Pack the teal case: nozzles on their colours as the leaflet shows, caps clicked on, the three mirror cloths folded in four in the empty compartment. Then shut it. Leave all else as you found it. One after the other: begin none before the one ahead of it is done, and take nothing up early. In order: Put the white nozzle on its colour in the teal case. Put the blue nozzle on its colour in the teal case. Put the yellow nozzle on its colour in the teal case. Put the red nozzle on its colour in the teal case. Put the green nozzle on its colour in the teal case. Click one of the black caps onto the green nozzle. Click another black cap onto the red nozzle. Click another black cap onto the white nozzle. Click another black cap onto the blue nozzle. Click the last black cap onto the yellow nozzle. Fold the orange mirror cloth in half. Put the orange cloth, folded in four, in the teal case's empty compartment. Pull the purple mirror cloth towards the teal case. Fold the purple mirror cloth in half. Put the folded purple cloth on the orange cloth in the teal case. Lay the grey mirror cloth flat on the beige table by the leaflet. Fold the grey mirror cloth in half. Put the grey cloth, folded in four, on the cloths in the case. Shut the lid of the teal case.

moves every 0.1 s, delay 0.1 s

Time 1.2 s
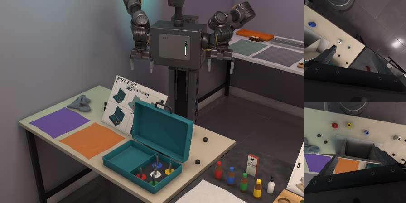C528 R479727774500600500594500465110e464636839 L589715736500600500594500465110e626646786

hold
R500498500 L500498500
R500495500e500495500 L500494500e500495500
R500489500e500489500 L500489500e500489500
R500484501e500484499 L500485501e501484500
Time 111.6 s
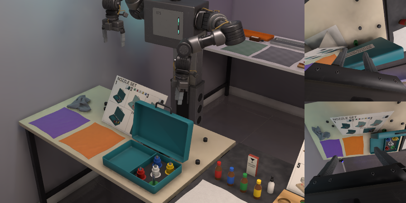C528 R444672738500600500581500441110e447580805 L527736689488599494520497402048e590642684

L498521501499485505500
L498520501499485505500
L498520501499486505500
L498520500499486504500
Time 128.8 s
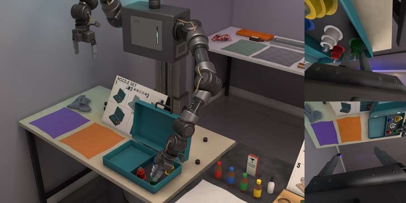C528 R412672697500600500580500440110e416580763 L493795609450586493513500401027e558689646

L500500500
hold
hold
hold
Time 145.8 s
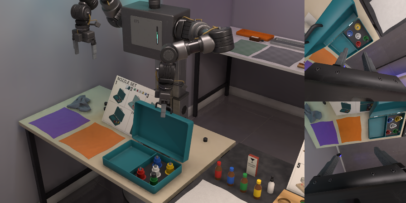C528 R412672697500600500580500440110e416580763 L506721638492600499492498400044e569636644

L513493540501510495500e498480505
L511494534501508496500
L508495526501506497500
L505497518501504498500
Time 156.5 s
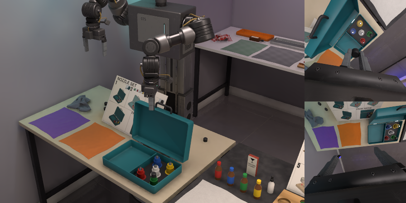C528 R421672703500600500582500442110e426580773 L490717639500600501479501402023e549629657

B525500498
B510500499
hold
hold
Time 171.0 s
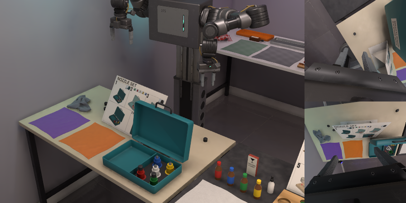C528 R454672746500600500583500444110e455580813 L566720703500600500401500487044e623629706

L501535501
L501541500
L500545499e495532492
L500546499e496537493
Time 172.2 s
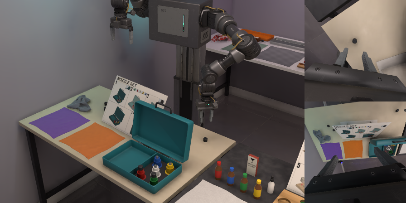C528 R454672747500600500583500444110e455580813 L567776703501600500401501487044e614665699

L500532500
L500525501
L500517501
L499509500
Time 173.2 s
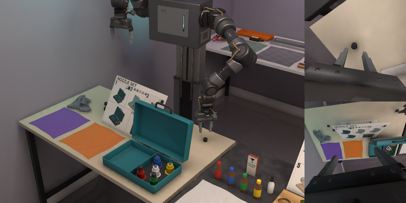C528 R454672747500600500583500444110e455580813 L567791703500600500401500487044e610677701

L501516501500500500500
L501521500
L502524501
L501522501
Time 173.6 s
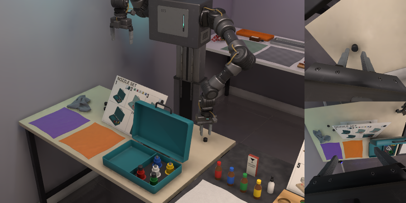C528 R454672747500600500583500444110e455580813 L567797703500600500401500486036e609682702

L500516501
L500510500
L500505500
hold
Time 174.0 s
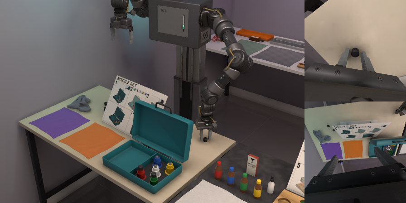C528 R454672747500600500583500444110e455580813 L568805703500600500401500486036e607687703

hold
L500500500500500500464
hold
hold
hold
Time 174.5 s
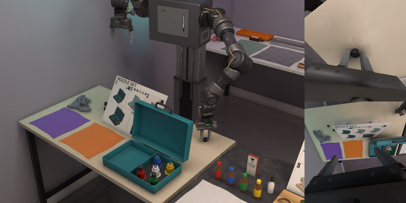C528 R454672747500600500583500444110e455580813 L568805703500600500401500486023e607687703

hold
hold
L500489500
L500477500
L499466500e510476495
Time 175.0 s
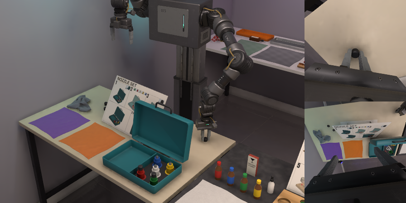C528 R454672747500600500583500444110e455580813 L568804703500600500401500486023e607686703

L499459499e511473495
L498453498e510469495
L498451498
L498449498
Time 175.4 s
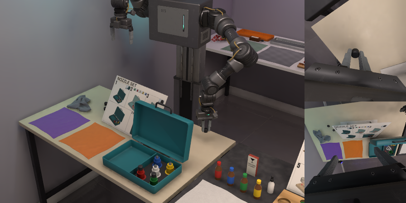C528 R454672747500600500583500444110e455580813 L567787703500600500401500486023e612675701

L498450498
L499449498
L499449499e509470501
Re499499499 L499449499e508469502
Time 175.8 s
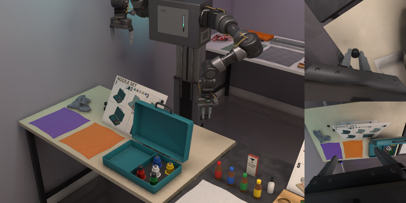C528 R454672747500600500583500444110e455580813 L566765702500600500401500486023e618662700

L499448499e506471503
L498449499e506470503
L496450497e501467503
L489455491500504500500e492467501
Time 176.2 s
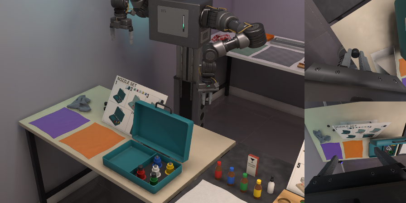C528 R454672747500600500583500444110e455580813 L566743701500600500401499486023e621649701

L481464485500509499500e483473497
L472471479501513499500e472477494
L467480475501516500500e465475495
L464483471500518500500e461478495
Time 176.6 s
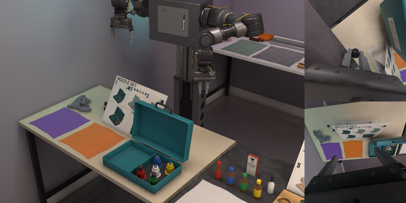C528 R455672747500600500583500444110e455580813 L558726696500600500400500498023e615637701

L463483470499518500500e461483496
L466485474499516501500
L473488479499513501500
L480491483500510500500
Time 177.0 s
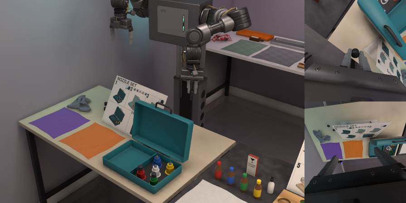C528 R454672747500600500583500444110e455580813 L543719684500600500403500524023e598629700

L486494488500508500500
L492497494
L497499498
hold
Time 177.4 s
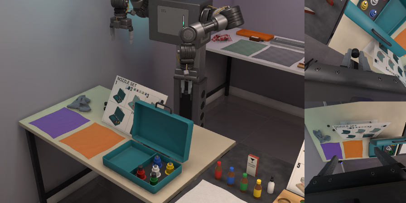C528 R454672747500600500583500444110e455580813 L536716679500600500406500535023e590628700

hold
hold
hold
B503500500
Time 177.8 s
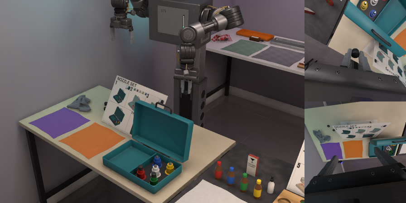C528 R454672747500600500583500444110e455580813 L536716679500600500406500535023e590628700

B511500499
B523500498
B534500497
B544500496
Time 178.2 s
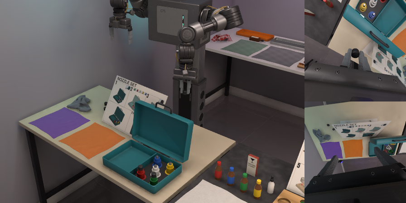C528 R451671743500600499582500443110e450580806 L532716675499600500406500535023e585628692

B552500495
B558500495
B559500495
B558500495
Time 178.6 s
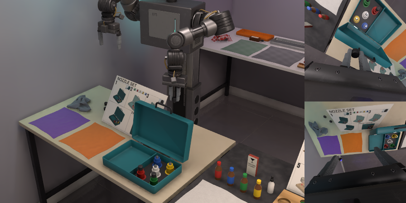C528 R437672726500600500582500442110e439580792 L518717657500600500407500536023e573628677

B555500495
B549500495
B542500496
B532500497
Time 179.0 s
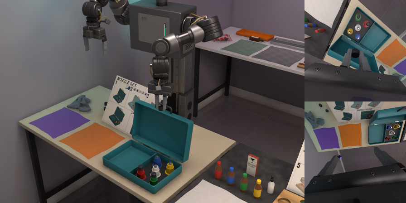C528 R422672707500600500581500441110e425580774 L501717637500600500407500537023e556628657

B521500498
B509500500
hold
hold
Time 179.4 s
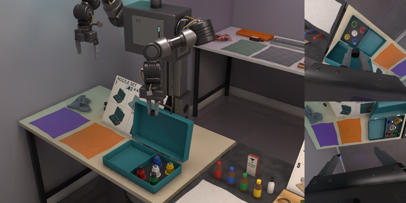C528 R415673699500600501581500441110e419580766 L494717628500600501408500538023e549628648

hold
hold
hold
hold
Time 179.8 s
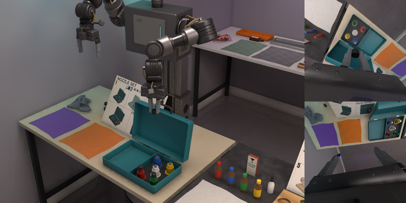C528 R416672700500600500581500441110e419580766 L495716630500600500407500538023e550628648

hold
hold
L501508501
L500519500
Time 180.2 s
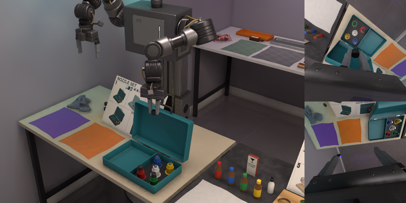C528 R416672700500600500581500441110e419580766 L495717629500600500407500538023e550628648

L500529498
L501535497
L501540497
L501541499
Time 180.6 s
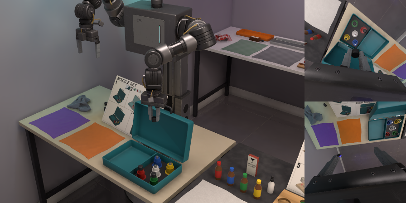C528 R416672700500600500581500441110e419580766 L495728629500600501407500538023e549635647

L501542500
L501542499
L500543499e492526498
L500544500e491526499
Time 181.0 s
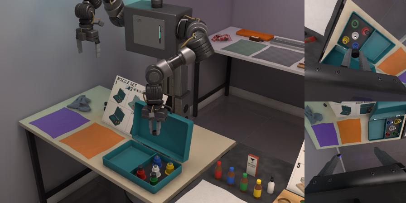C528 R416672700500600500581500441110e419580766 L496746628500600501407500538023e546646645

L500543500e491527499
L500542500e492528501
L500537501e491525501
L500530501
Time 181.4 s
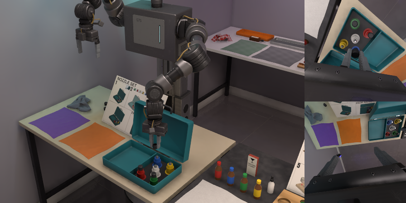C528 R416672700500600500581500441110e419580766 L496765628500600501407500538023e542658645

L501523500
L500517500499500500500
L499508500
hold
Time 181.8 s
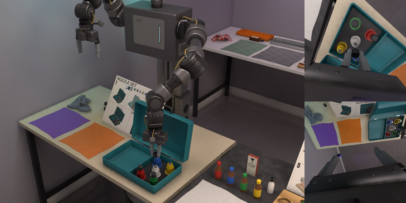C528 R416672700500600500581500441110e419580766 L496776628500600500407500538023e539666646

hold
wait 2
L500503500
L500508500
L500512500
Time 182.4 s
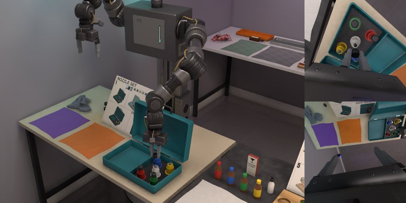C528 R416672700500600500581500441110e419580766 L496777628500600500407500538023e539666646

L500515500
L499516499e499518503
L499515499
L500511500
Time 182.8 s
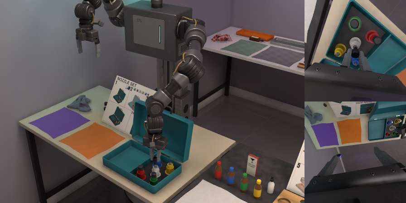C528 R416672700500600500581500441110e419580766 L495783628500600500407500538023e538672647

L500507500
hold
hold
hold
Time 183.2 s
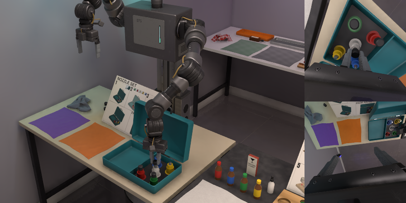C528 R416672700500600500581500441110e419580766 L495786628500600500407500538023e537675648

L500501500
L500502500
L500503500501500500500
L500503500
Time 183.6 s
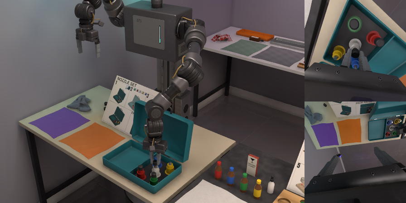C528 R416672700500600500581500441110e419580766 L495787628500600500407500538023e537675648

L500503500
L501503500
L501503501
L500502501
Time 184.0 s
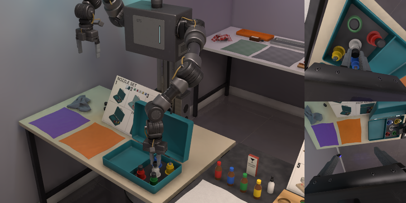C528 R416672700500600500581500441110e419580766 L495788628500600501407500538023e536677648

L500502500
L500503500
L500503500
L500503500
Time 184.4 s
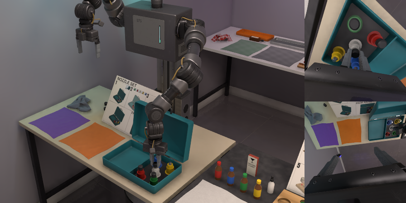C528 R416672700500600500581500441110e419580766 L495789628500600501407500538023e536678648

L500503500
L500504501
L500506501
L500507501
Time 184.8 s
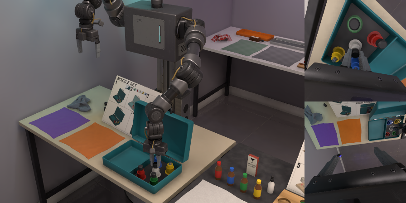C528 R416672700500600500581500441110e419580766 L495790628500600500407500538023e536678649

L500500499500500500500
L500500500
hold
hold
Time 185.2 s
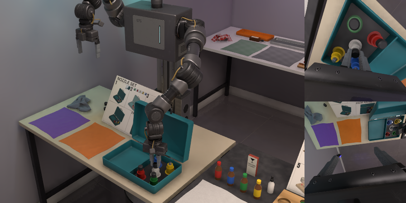C528 R416672700500600500581500441110e419580766 L495790628500600500407500538023e536678649

hold
hold
L500499500
L500498500
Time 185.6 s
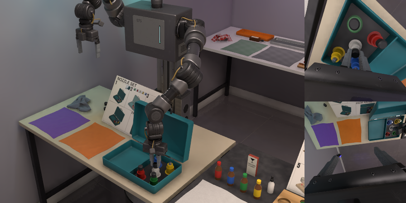C528 R416672700500600500581500441110e419580766 L495790628500600500407500538023e536678649

hold
hold
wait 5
L500500500
hold
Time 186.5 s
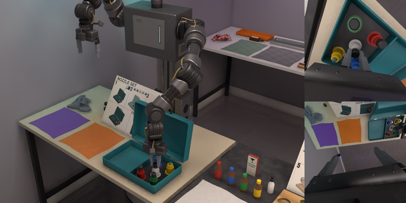C528 R416672700500600500581500441110e419580766 L495790628500600500407500538023e536678649

hold
hold
L500500500500500500514
hold
hold
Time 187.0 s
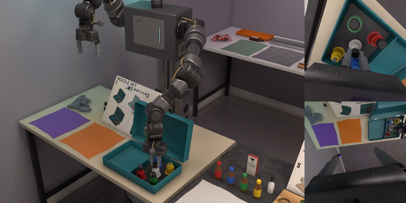C528 R416672700500600500581500441110e419580766 L495790628500600500407500538025e536678649

hold
hold
hold
L500488501
L500475501
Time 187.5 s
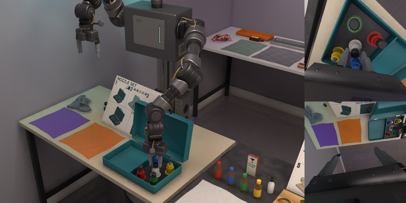C528 R416672700500600500581500441110e419580766 L495790628500600500407500538037e536678649

L500464500
L500459501500500500508
L501454502501503500500
L502452503501507500500
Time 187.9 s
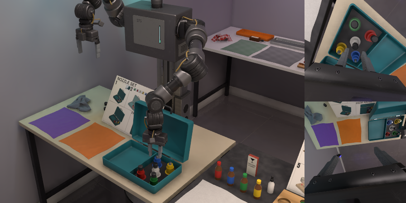C528 R416672700500600500581500441110e419580766 L495774628500600500408500538044e541668646

L503450503500509500500
L503449504500510500500e513461499
L503449505501511500500
L503449505501512499500
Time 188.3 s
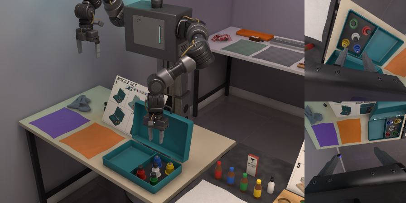C528 R416672700500600500581500441110e419580766 L497752629499600499414500550045e547653645

L499450509501512499500
L495452514501511499500
L487460523500509500500
L479468531500508500500
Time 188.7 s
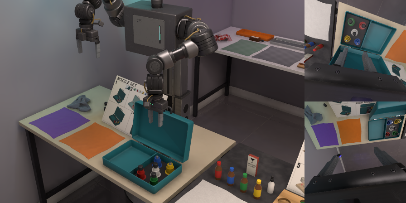C528 R416672700500600500581500441110e419580766 L495730636499600500424500565045e551637646

L473478537500507499500
L470486539501505499500e472487504
L468492540501503500500e469490505
L468493540501503500500
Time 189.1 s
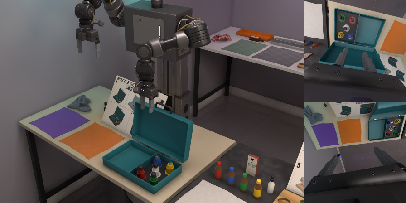C528 R416672700500600500581500441110e419580766 L485723650500600500429500571045e543632648

L468493540500504500500
L468493541500503500500
L469494541500503500500
L470494539501503500500
